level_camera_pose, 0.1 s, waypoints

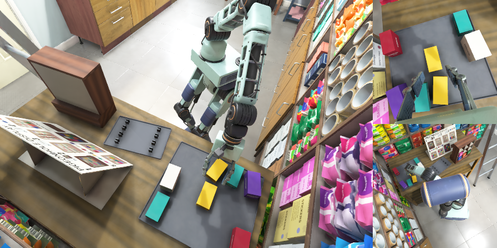R 160 707 261, -15 92 -35, -91 1 41, 67. Base. Camera 1656, 6 82 57, 100 -7 0
R540677315485592465409501541067 B500500500

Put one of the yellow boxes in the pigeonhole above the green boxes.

R540679315
